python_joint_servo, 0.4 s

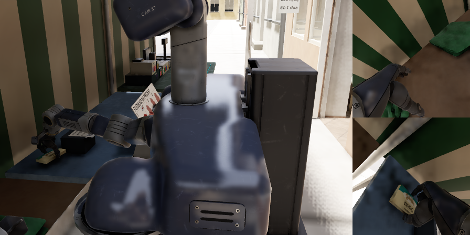R joints 38 77 -53 19 34 -50 -8, 673 -599 840, -11 -36 -93, 96 -28 0, 32, tips 15 15 125, 15 80 126, 7 44 63, -10 42 57, -22 41 51. L joints 98 62 -44 135 81 -98 16, 332 329 1004, 17 0 -99, -98 5 -17, 96, tips 15 11 123, 21 -104 125, 4 -105 126, -12 -105 122, -28 -104 102. Torso joints 490. Base. Camera -29 539 1398, 15 -94 -31, -99 -15 -1
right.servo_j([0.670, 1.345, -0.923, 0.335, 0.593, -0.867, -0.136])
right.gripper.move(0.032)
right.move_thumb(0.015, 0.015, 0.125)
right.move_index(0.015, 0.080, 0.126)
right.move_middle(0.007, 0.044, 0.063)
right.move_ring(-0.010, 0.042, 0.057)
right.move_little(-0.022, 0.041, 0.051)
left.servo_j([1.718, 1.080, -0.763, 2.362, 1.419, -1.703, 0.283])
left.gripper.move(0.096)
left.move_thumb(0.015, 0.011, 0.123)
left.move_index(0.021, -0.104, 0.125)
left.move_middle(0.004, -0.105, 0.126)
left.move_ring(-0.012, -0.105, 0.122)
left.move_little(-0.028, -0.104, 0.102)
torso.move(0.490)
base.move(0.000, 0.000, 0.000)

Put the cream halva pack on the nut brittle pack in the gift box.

right.servo_j([0.691, 1.443, -0.912, 0.395, 0.622, -1.001, -0.155])
right.gripper.move(0.017)
right.move_thumb(0.015, 0.027, 0.123)
right.move_index(0.016, 0.069, 0.124)
right.move_middle(0.007, 0.045, 0.063)
right.move_ring(-0.011, 0.042, 0.056)
right.move_little(-0.021, 0.041, 0.051)
left.servo_j([1.719, 1.076, -0.766, 2.363, 1.417, -1.702, 0.280])
left.move_index(0.021, -0.105, 0.124)
left.move_middle(0.004, -0.104, 0.126)
left.move_little(-0.028, -0.104, 0.103)
